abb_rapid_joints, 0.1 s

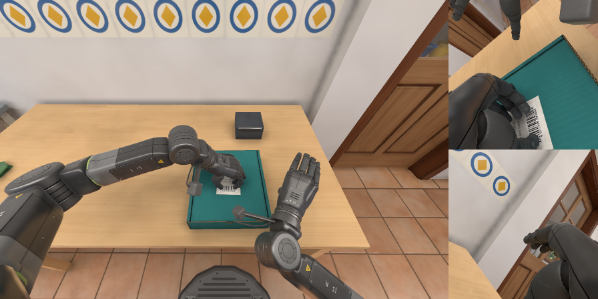R joints 1 24 -49 136 -75 -87 64, 378 -200 143, 71 -40 -58, 50 -28 82, 96, tips 15 -12 123, 21 106 124, 4 106 126, -13 107 121, -28 103 103. L joints 64 32 -73 114 -110 63 173, 378 -12 83, 5 1 -100, -13 99 0, 30, tips 15 -25 124, 21 -70 125, 4 -69 126, -13 -70 122, -27 -72 109. Torso joints 285. Base. Head 0 46. Camera 95 0 573, 66 0 -75, 0 -100 0
T_ROB_R: MoveAbsJ [1.0,24.3,-48.8,136.1,-74.7,-87.2,64.5], vmax, fine, tool0;
T_ROB_R: g_MoveTo 96.0;
T_ROB_R: Set_thumb [15.0,-12.0,122.8];
T_ROB_R: Set_index [20.9,105.9,124.2];
T_ROB_R: Set_middle [3.7,106.3,125.6];
T_ROB_R: Set_ring [-12.7,107.1,121.3];
T_ROB_R: Set_little [-28.1,103.2,102.9];
T_ROB_L: MoveAbsJ [64.3,31.6,-72.9,113.5,-109.8,63.3,172.6], vmax, fine, tool0;
T_ROB_L: g_MoveTo 29.8;
T_ROB_L: Set_thumb [15.3,-24.7,124.2];
T_ROB_L: Set_index [20.9,-69.9,125.3];
T_ROB_L: Set_middle [4.1,-69.0,125.5];
T_ROB_L: Set_ring [-12.9,-70.1,121.8];
T_ROB_L: Set_little [-27.4,-72.3,109.2];
Set_torso [284.7];
Set_base [0.0,0.0,0.0];
Set_head [0.0,45.7];

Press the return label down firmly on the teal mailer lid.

T_ROB_R: MoveAbsJ [1.0,24.3,-48.8,136.0,-74.7,-87.2,64.5], vmax, fine, tool0;
T_ROB_R: Set_thumb [15.1,-12.1,122.7];
T_ROB_R: Set_index [20.9,106.1,124.3];
T_ROB_R: Set_middle [3.8,106.5,125.6];
T_ROB_R: Set_ring [-12.6,107.3,121.3];
T_ROB_R: Set_little [-28.2,103.5,102.8];
T_ROB_L: MoveAbsJ [59.8,31.0,-68.5,115.5,-112.4,67.0,172.4], vmax, fine, tool0;
T_ROB_L: g_MoveTo 29.2;
T_ROB_L: Set_thumb [15.3,-24.7,124.3];
T_ROB_L: Set_index [20.9,-69.8,125.3];
T_ROB_L: Set_middle [4.1,-69.8,125.6];
T_ROB_L: Set_ring [-12.9,-70.1,121.9];
T_ROB_L: Set_little [-27.3,-72.3,109.2];
Set_base [0.0,0.1,0.0];
